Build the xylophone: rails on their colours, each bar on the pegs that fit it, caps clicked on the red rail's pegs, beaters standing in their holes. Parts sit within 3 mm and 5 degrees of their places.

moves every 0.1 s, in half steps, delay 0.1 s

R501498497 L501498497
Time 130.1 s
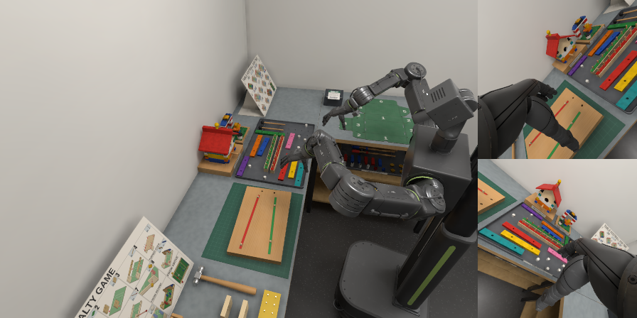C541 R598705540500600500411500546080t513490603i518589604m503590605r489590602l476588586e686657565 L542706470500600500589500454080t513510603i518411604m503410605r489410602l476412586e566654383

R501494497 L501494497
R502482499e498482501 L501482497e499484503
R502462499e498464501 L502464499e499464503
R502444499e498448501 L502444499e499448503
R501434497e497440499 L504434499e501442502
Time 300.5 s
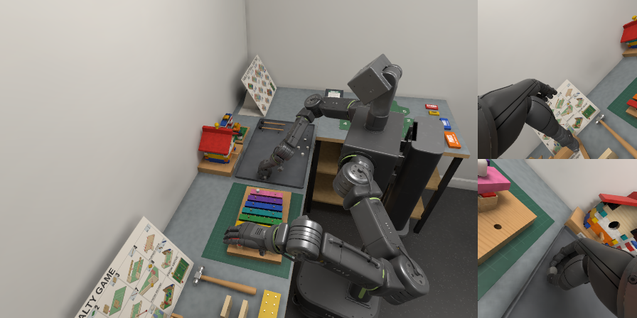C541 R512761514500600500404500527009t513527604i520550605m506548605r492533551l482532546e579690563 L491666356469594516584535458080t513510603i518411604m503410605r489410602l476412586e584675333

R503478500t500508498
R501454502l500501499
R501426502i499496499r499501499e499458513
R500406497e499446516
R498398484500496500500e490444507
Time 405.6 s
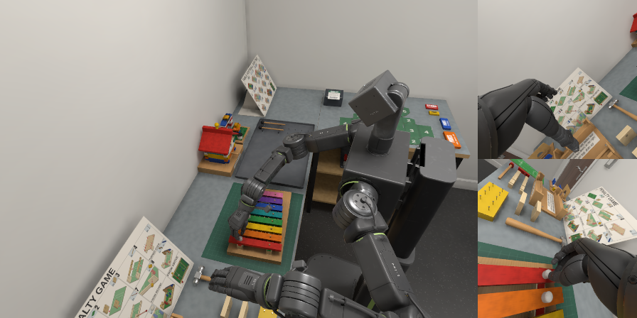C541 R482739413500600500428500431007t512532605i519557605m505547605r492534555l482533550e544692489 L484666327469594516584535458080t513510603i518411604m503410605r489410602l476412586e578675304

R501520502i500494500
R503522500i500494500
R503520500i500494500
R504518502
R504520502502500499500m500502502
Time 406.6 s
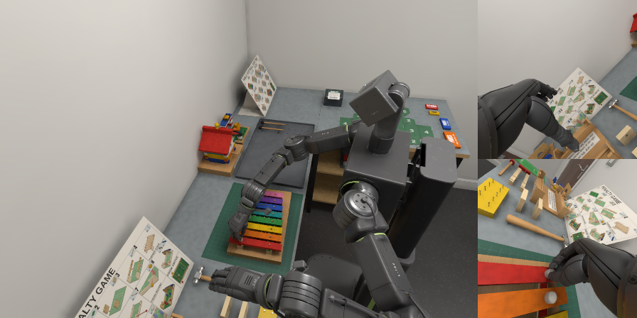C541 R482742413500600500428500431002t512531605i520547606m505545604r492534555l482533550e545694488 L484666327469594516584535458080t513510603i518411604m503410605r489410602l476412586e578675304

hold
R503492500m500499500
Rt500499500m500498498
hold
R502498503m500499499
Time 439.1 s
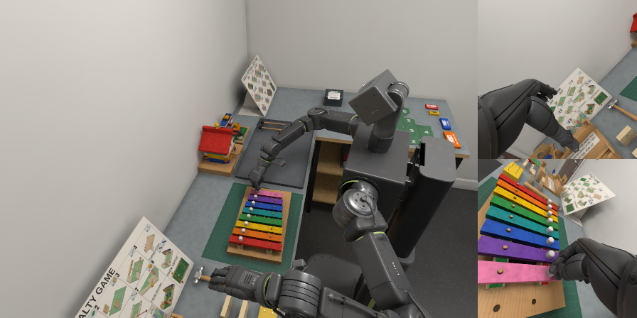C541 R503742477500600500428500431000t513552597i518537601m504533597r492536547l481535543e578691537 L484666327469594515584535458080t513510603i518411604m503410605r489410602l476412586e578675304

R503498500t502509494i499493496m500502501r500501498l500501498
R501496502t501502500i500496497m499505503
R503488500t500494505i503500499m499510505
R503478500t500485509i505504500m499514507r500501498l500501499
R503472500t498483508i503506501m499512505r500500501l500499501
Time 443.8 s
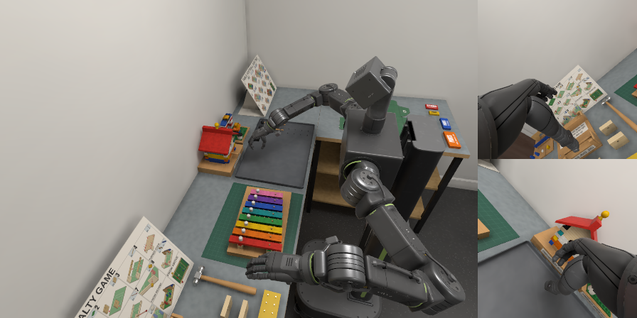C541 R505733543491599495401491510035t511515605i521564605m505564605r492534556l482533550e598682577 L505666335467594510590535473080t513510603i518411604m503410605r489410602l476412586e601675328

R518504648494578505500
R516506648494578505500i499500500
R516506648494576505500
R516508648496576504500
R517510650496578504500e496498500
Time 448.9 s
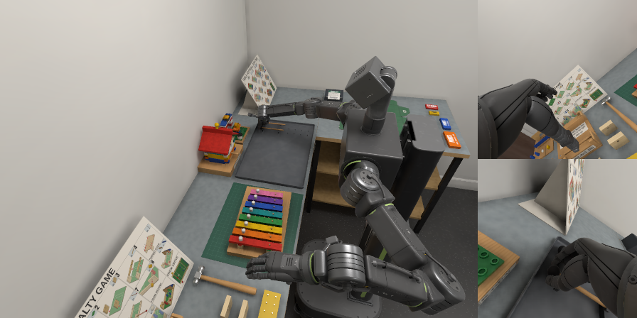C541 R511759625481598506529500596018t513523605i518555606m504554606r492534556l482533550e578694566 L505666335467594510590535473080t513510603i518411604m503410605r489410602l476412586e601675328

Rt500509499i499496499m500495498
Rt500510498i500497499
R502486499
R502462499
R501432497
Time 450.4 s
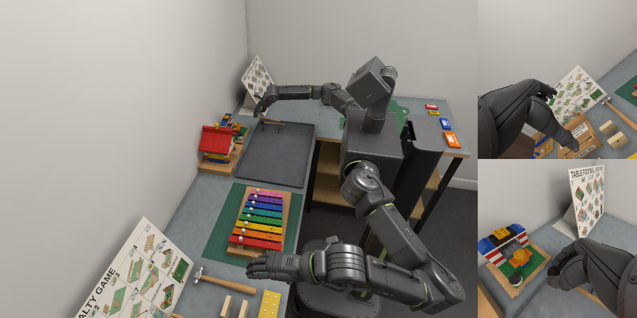C541 R502721598449582474492525596018t513523605i518554606m503553605r492534556l482533550e604680578 L506666335467594510590535473080t513510603i518411604m503410605r489410602l476412586e601675328

R464432370465452555500
R469436368465452555500
R478440361465454555500
R491448352465454555500e525496501
R503456346467456555500
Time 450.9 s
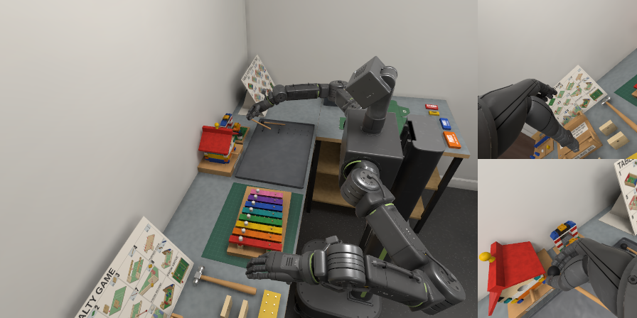C541 R495708573438553442453534581018t513523605i518554606m503553605r492534556l482533550e609679578 L505666335467594510590535473080t513510603i518411604m503410605r489410602l476412586e601675328

R517464342470458551500
R527474339471460548500
R533482338471462544500
R534490335472464543500
R532498332475466539500e482586478
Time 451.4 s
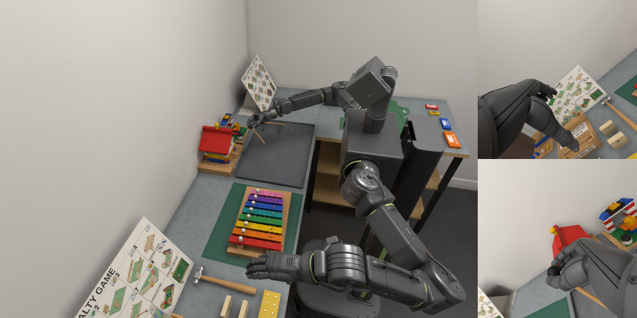C541 R498700539447517417421526555018t513523605i518554606m503553605r492534556l482533550e613681578 L506666335467594510590535473080t513510603i518411604m503410605r489410602l476412586e601675328

R530502328477468538500e478634455
R528506334478470536500e480672425
R528508345479474533500
R523514368481478530500
R519524399485484523500
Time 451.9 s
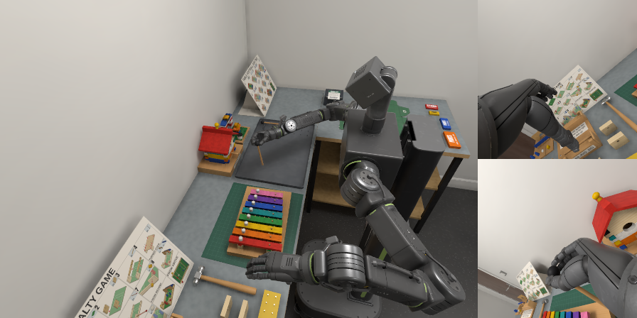C541 R505700501469489406405508530018t513523605i518554606m503553605r492534556l482533550e608714563 L505666335467594510590535473080t513510603i518411604m503410605r489410602l476412586e601675328

R512532431490488516500
R511538459494492510500
R506542477
R505544488497498504500
R502544495
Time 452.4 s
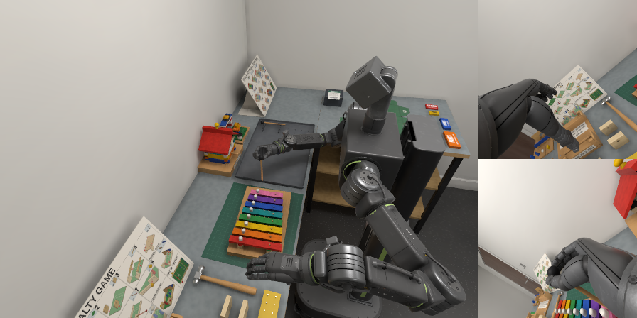C541 R507706488477481405403501523018t513523605i518554606m503553605r492534556l482533550e610730546 L505666335467594510590535473080t513510603i518411604m503410605r489410602l476412586e601675328

R502546499
R503546501
R503544501
R503536501
hold
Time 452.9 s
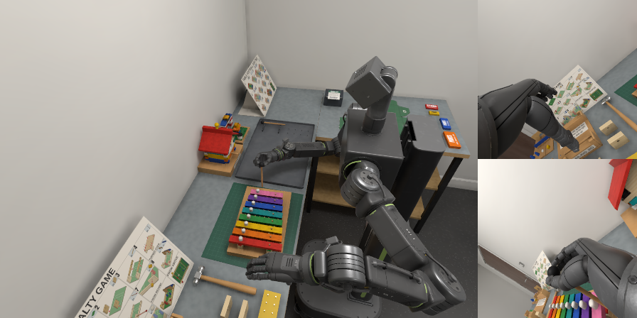C541 R507717488478480405403500523018t513523605i518554606m503553605r492534556l482533550e613736535 L506666335467594510590535473080t513510603i518411604m503410605r489410602l476412586e601675328

hold
hold
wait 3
R502500504
hold
hold
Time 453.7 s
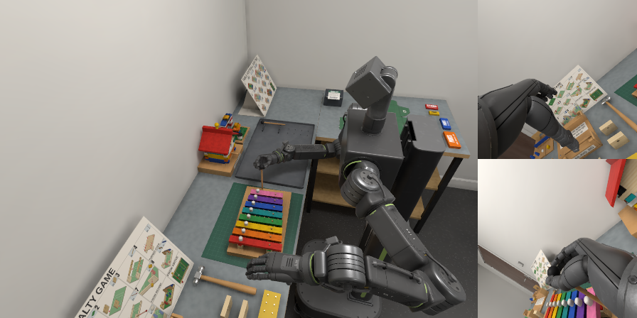C541 R507719488478480405403500523018t513523605i518554606m503553605r492534556l482533550e613737534 L505666335467594510590535473080t513510603i518411604m503410605r489410602l476412586e601675328

hold
R503508501498500501500
R503516501495500503500
hold
hold
hold
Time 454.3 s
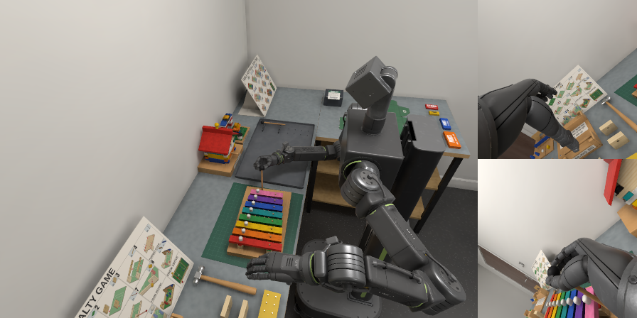C541 R507720488478478405403500523018t513523605i518554606m503553605r492534556l482533550e613738531 L506666335467594510590535473080t513510603i518411604m503410605r489410602l476412586e601675328

hold
hold
R503502501501500502500
R503506501
hold
R501504502
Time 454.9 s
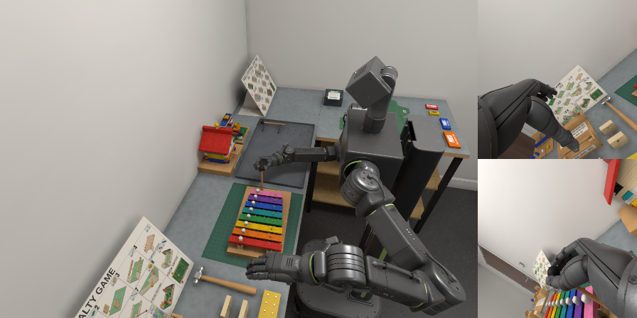C541 R507721488478478405403499523018t513523605i518554606m503553605r492534556l482533550e614738530 L505666334467594510590535473080t513510603i518411604m503410605r489410602l476412586e601675328

R501504502
hold
R503504501
hold
hold
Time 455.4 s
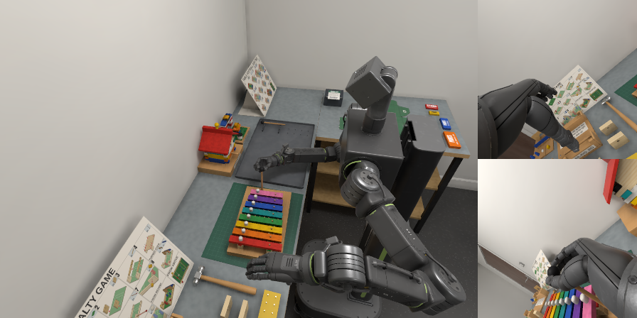C541 R508722488478478405403499523018t513523605i518554606m503553605r492534556l482533550e614739529 L505666335467594510590535473080t513510603i518411604m503410605r489410602l476412586e601675328

R501504502
R501506502
R501510502
R501510502
R501510502
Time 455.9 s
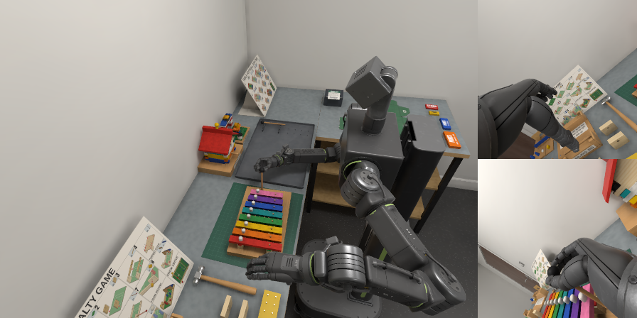C541 R507724488478478405403499523018t513523605i518554606m503553605r492534556l482533550e614739529 L505666335467594510590535473080t513510603i518411604m503410605r489410602l476412586e601675328

R501510502
R501512502
R502512504
R502512504
hold
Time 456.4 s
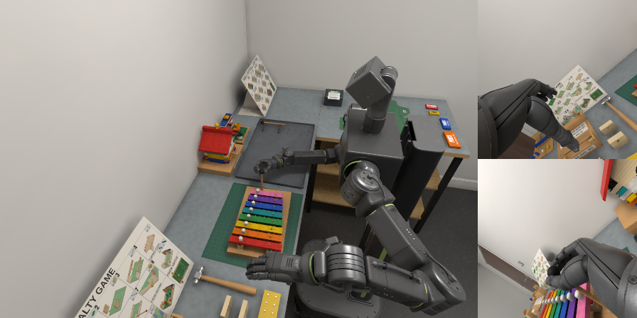C541 R507726488478478405403499523018t513523605i518554606m503553605r492534556l482533550e614739527 L505666334467594510590535473080t513510603i518411604m503410605r489410602l476412586e601675328

R503504501
hold
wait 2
Rt498493500i500503500m500503500
Rt498491500
Rt498491500i499503500
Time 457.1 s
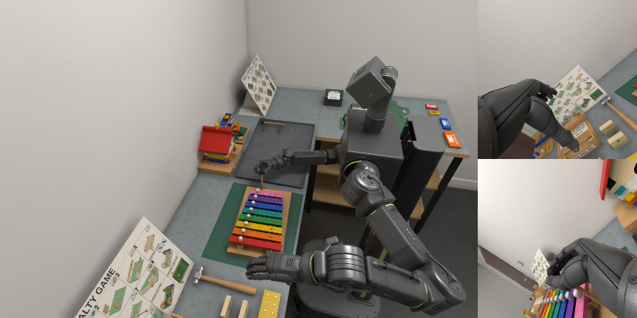C541 R507727488478478405403499523021t513521605i518555606m503554605r492534556l482533550e614740526 L506666334467594510590535473080t513510603i518411604m503410605r489410602l476412586e601675328

Rt498492499i500503499m500503499
Rt499498499i500503499m500504499
Rt500502499i500503500m500504500
Ri500504501m500505501
Rt500503500i500503500
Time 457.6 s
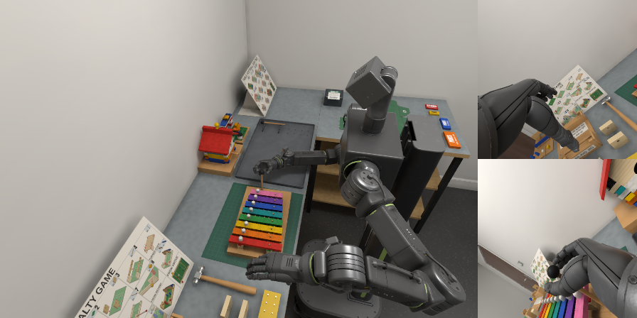C541 R507727488478478405403499523033t511514604i517559605m503559604r492534556l482533550e614740526 L506666334467594510590535473080t513510603i518411604m503410605r489410602l476412586e601675328

hold
hold
hold
hold
Re500506482
R502498504t502499500i502501500m502501500e501510466
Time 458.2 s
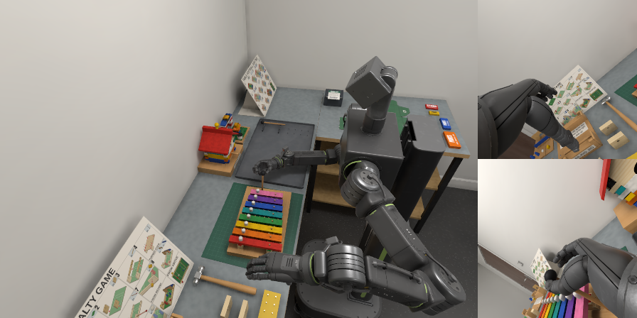C541 R507727488478478405403499523033t511516604i517562605m503562605r492534556l482533550e614740526 L506666335467594510590535473080t513510603i518411604m503410605r489410602l476412586e601675328

R504496518e503510465
R509492536e506504486
R512476546i501500500
R512458550
R504442561504506494500
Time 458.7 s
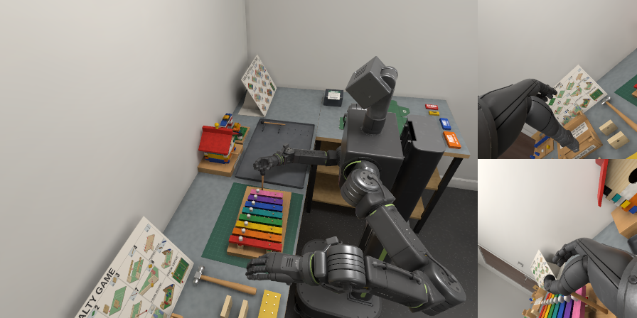C541 R509725493478478405403499523035t513516604i520563605m505563605r492534556l482533550e615741523 L506666334467594510590535473080t513510603i518411604m503410605r489410602l476412586e601675328

R493438580506514486500
R482444607513524476500
R476458635518534469500
R472468655522538464500
R471472665523542462500
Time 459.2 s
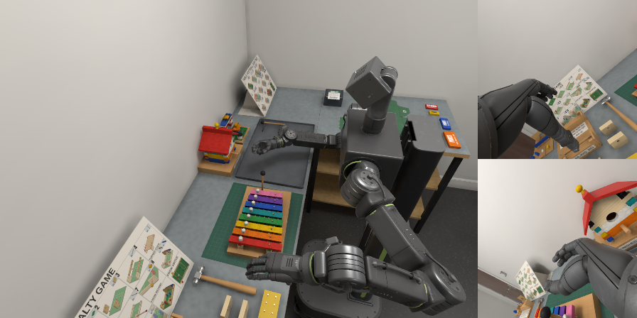C541 R505714517459494409409513540035t513516604i520563605m505563605r492534556l482533550e617728548 L506666335467594510590535473080t513510603i518411604m503410605r489410602l476412586e601675328

R472478666524544459500e505390612
R476486666525546456500e500410580
R482498665527550455500
R489508666529552452500
R497520663530554449500
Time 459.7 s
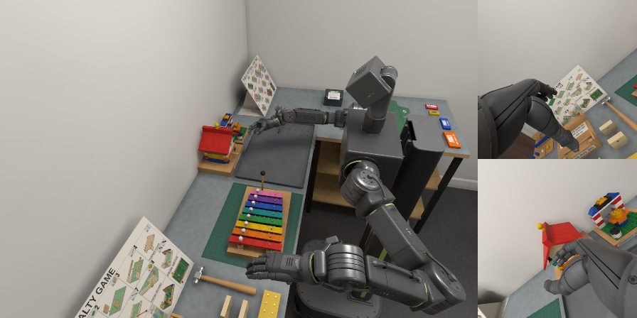C541 R499713551436526428433527569035t513516604i520563605m505563605r492534556l482533550e617710565 L506666335467594510590535473080t513510603i518411604m503410605r489410602l476412586e601675328

R501528658529554447500
R508536655529556447500
R514542652529554447500
R522544652530552449500e459472516
R531546655529550450500e459470516
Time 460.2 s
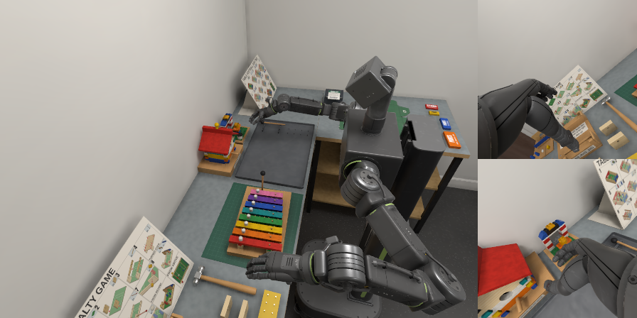C541 R500721585431562463475527593035t513516604i520563605m505563605r492534556l482533550e610703570 L505666335467594510590535473080t513510603i518411604m503410605r489410602l476412586e601675328

R541546654528548453500e461476511
R548546653525544456500e460484505
R555546649522540460500e461488502
R559548645521538462500
R559552636519534466500
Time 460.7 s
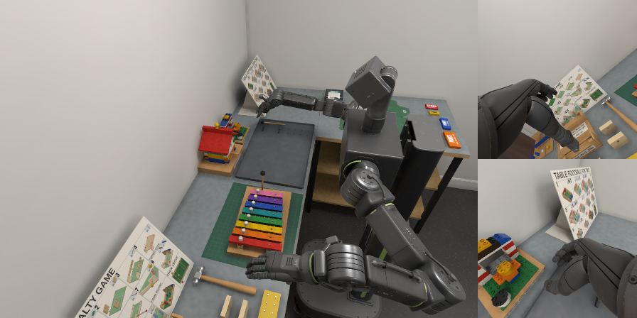C541 R511731619447585495511513599035t513516604i520563605m505563605r492534556l482533550e603699572 L505666335467594510590535473080t513510603i518411604m503410605r489410602l476412586e601675328

R554558621518530469500
R543566590513522476500
R530576559509516482500
R517578530
R508572512
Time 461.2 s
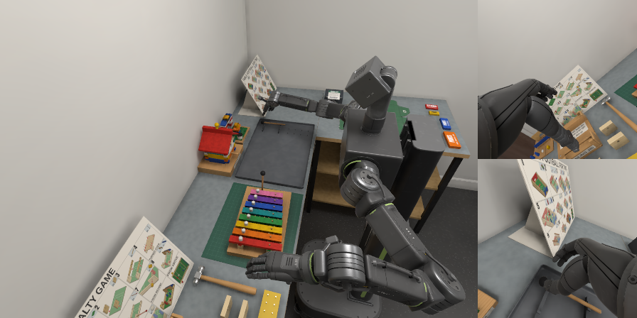C541 R519742637460591510527502596035t513516604i520563605m505563605r492534556l482533550e595700570 L505666335467594510590535473080t513510603i518411604m503410605r489410602l476412586e601675328

R504554500
R503530496501500497500
hold
hold
hold
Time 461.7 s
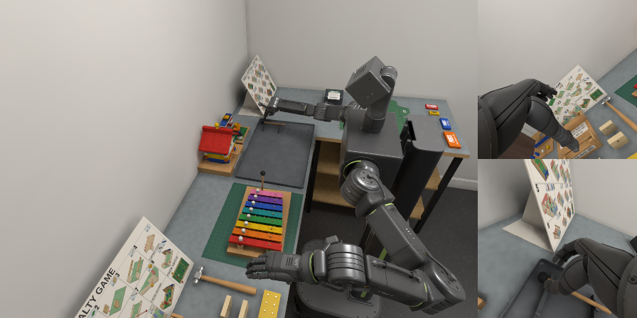C541 R520751638462592511528500596035t513516604i520563605m505563605r492534556l482533550e592703568 L506666335467594510590535473080t513510603i518411604m503410605r489410602l476412586e601675328

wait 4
R501498497
hold
hold
hold
R491510504
R481522507500502500500
R479532506
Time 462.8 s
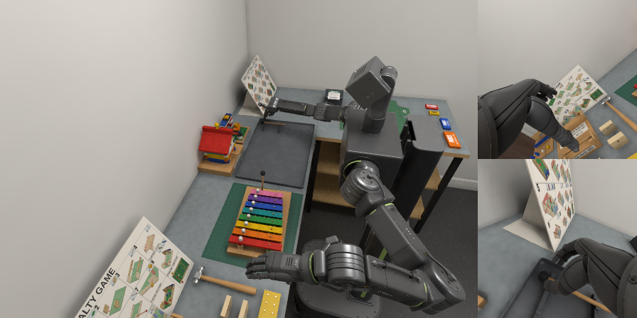C541 R519752638463592511528500596035t513516604i520563605m505563605r492534556l482533550e589703567 L506666335467594510590535473080t513510603i518411604m503410605r489410602l476412586e601675328

R484534504
R492534502
R500530500
R502520499
R502512499
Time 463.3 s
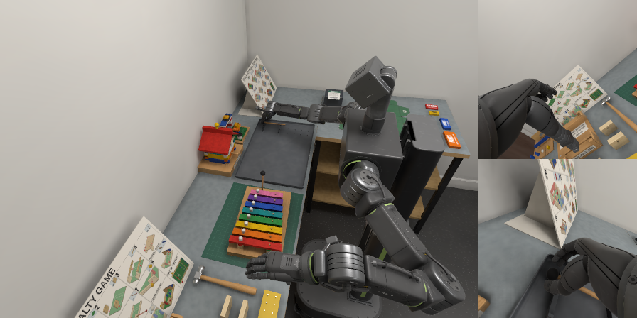C541 R516758639463592511529500596035t513516604i520563605m505563605r492534556l482533550e583704564 L505666335467594510590535473080t513510603i518411604m503410605r489410602l476412586e601675328

R502504499
hold
hold
Rt500508501i498497501m498497501
hold
Rt501509500m498496501
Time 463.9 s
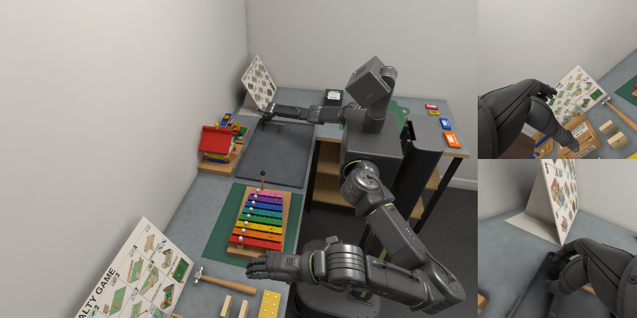C541 R516760639463592511529500596033t513516605i520563605m505563606r492534556l482533550e583704564 L505666335467594510590535473080t513510603i518411604m503410605r489410602l476412586e601675328

Ri499496500m499495500
Ri500495500m500495499
Rt500503499m500495499
Rt500503499i500495499m500496499
Ri500494499m500496499
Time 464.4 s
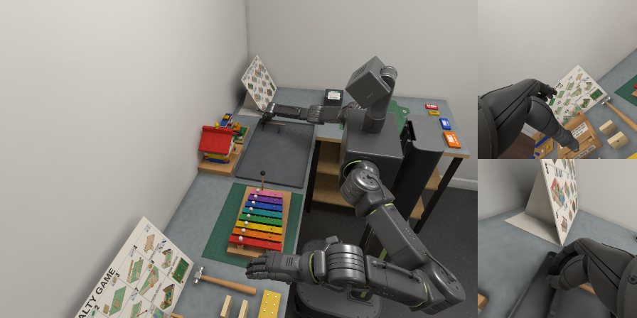C541 R516760639463592511529500596020t514524605i518557606m503556606r492534556l482533550e583704564 L505666335467594510590535473080t513510603i518411604m503410605r489410602l476412586e601675328

Rt500504499m501495499
Rt500506499i500495499m501495499
Rt500508498m501495498
Rt500510498m500495498
Rt500511498
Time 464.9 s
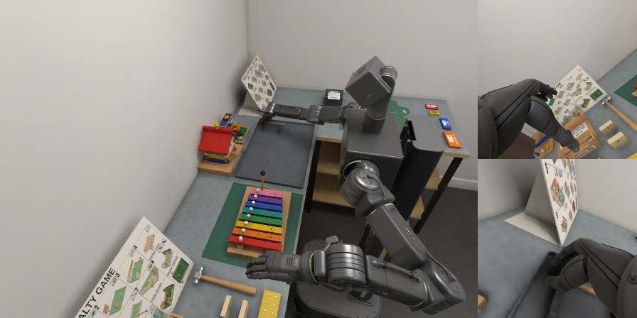C541 R516760639463592511529500596018t513523605i518554606m504553606r492534556l482533550e583704564 L505666335467594510590535473080t513510603i518411604m503410605r489410602l476412586e601675328

hold
R502486499
R502462499
R501432497499498503500
R501408493
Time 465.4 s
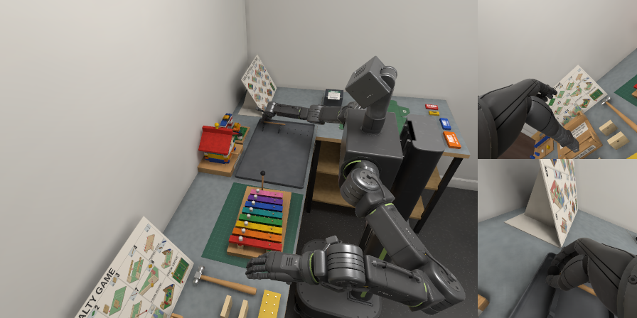C541 R516756639463592511529500596018t513524605i518555606m503554606r492534556l482533550e585703565 L505666335467594510590535473080t513510603i518411604m503410605r489410602l476412586e601675328

R504394482496494509500
R508390462493488517500
R512396436488480529500
R518406406483472542500e634474531
R520418380479464551500e649462526
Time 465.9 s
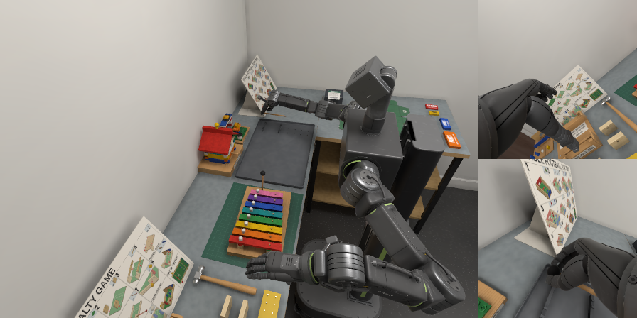C541 R516735632452587504521507597018t513524605i518555606m503554606r492534556l482533550e603700571 L505666335467594510590535473080t513510603i518411604m503410605r489410602l476412586e601675328

R521428364475458557500e651454516
R519434354471456559500e635464502
R516438349471454562500
R515440352471454562500
R517442355471454564500
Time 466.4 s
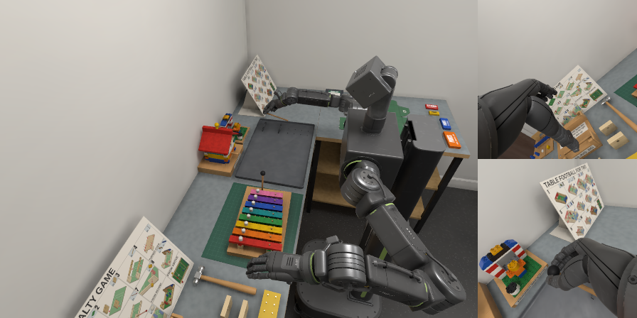C541 R519720602424559473486525596018t513524605i518555606m503554606r492534556l482533550e630696570 L506666335467594510590535473080t513510603i518411604m503410605r489410602l476412586e601675328

R520440360471456564500
R521442362471458564500
R518442361471458564500
R515444360471458564500
R512444358473460563500
